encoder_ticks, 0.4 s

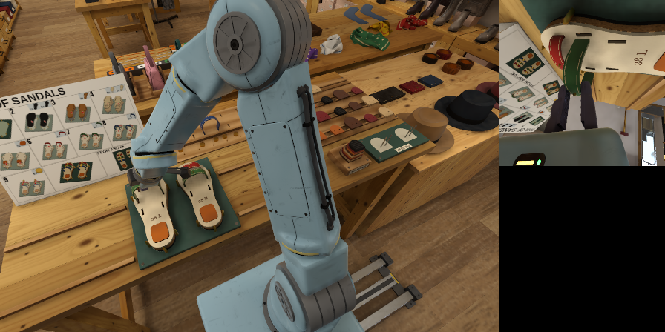R joints 2 26 37 127 -68 9 -4, 471 248 94, 35 35 -87, -93 0 -37, 18. Torso joints 515. Base. Camera 9 151 626, 58 -28 -77, -43 -90 0
2070,2342,2467,3488,1272,2151,2002,18,515,0,0,2048

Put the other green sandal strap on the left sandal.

1982,2341,2352,3493,1236,2081,2074,0,515,0,0,2048
